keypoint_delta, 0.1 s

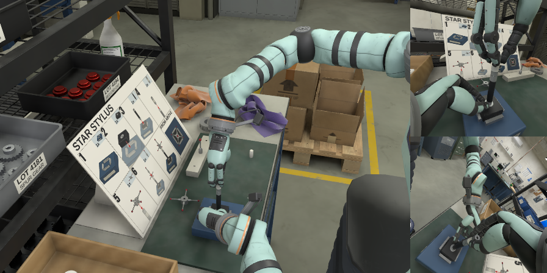R 22 629 684, 0 100 1, -34 1 -94, 5, tips 12 30 104, 20 46 106, 5 49 105. L 16 721 665, 20 67 72, 96 0 -28, 0, tips 15 -32 105, 14 -46 105, 5 -37 61. Base. Camera 1649, -1 59 81, 100 2 0

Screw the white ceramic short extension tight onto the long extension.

R500501501506500489495500507t501510496i498497499m500496498 L500502500500501499500501499t498501499i500499501m500500499 B500500500
